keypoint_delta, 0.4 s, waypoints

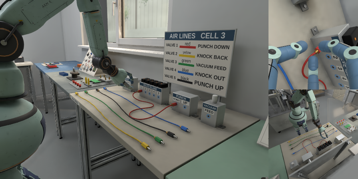R -25 268 1035, 54 61 57, 84 -37 -40, 22, tips 0 -19 147, 16 9 146, -17 10 147. Base. Camera 349, 0 28 96, 100 0 0

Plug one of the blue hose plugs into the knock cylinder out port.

R480496527418503526434499561t500500500i500500500m500500500 B500500500
